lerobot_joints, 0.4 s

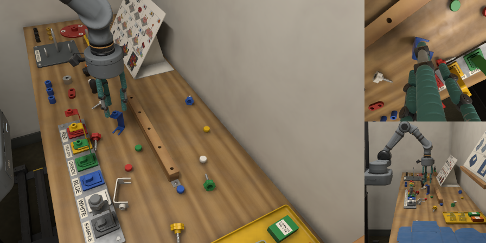R joints -78 80 27 109 -13 51 -25, 442 137 113, 0 0 -100, 16 -99 0, 50. Torso joints 786. Base. Camera 318 -529 672, 36 63 -69, 89 -46 4
{"j1.pos": -77.6, "j2.pos": 80.1, "j3.pos": 27.0, "j4.pos": 109.4, "j5.pos": -13.4, "j6.pos": 50.6, "j7.pos": -24.7, "grip.pos": 39, "t1.pos": 785.5, "forward.pos": 0.0, "left.pos": 0.0, "turn_left.pos": 0.0}

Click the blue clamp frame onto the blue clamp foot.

{"j1.pos": -78.2, "j2.pos": 80.7, "j3.pos": 29.7, "j4.pos": 110.3, "j5.pos": -12.2, "j6.pos": 46.2, "j7.pos": -23.4, "grip.pos": 22, "t1.pos": 785.6, "forward.pos": 0.0, "left.pos": 0.0, "turn_left.pos": 0.0}
